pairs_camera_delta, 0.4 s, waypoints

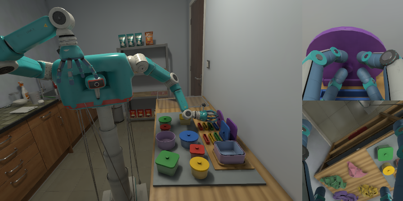R -299 -90 613, 9 94 34, 99 -13 11, 126, tips 0 -73 123, 72 0 123, 0 72 123, -72 0 123. L 480 120 1109, 100 7 -3, 0 -41 -91, 23, tips 0 17 122, 18 0 122, 0 -19 122, -18 0 122. Base. Camera 1485, -9 -94 -34

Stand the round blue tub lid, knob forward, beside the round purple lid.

R: position x=+0 y=+0 z=+0 thumb thumb_x=+0 thumb_y=+0 thumb_z=+0 | L: position x=-68 y=+7 z=-46 rotation rx=+6.9 ry=-3.0 rz=+23.7 grip=+4 thumb thumb_x=+0 thumb_y=+4 thumb_z=+2 index index_x=+2 index_y=+0 index_z=+1 middle middle_x=+0 middle_y=+0 middle_z=+1 ring ring_x=-1 ring_y=+0 ring_z=+1 | base forward=+0 left=+0 turn_left=+0.0
